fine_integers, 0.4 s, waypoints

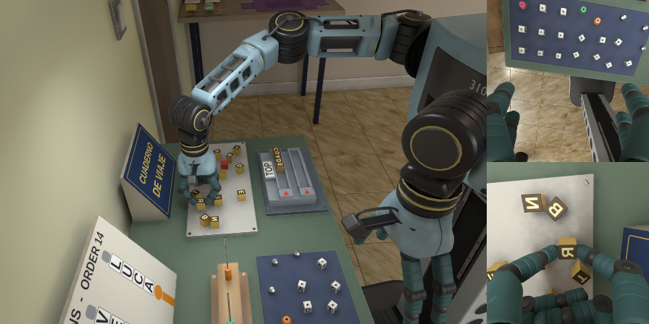R 587 -163 912, 0 0 -100, 98 -20 0, 15, tips 19 -16 131, 19 15 132, -19 -19 81, -19 12 105. L 361 242 1091, 0 0 -100, 0 -100 0, 112, tips 19 66 131, 19 -66 131, -19 -66 131, -19 66 131. Base. Camera 607 480 1504, -15 -77 -62, -98 21 -3
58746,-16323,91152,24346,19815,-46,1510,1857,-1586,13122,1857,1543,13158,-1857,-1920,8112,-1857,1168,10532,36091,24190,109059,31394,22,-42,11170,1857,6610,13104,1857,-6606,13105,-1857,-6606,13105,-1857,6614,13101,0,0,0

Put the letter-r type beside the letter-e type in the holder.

50385,-16995,94964,30828,5689,4,125,1857,-1076,12973,1857,689,12864,-1857,-2162,8470,-1857,1970,9530,36016,24091,109111,31412,20,-17,11170,1857,6611,13104,1857,-6606,13105,-1857,-6606,13105,-1857,6614,13101,-2,-7,-1
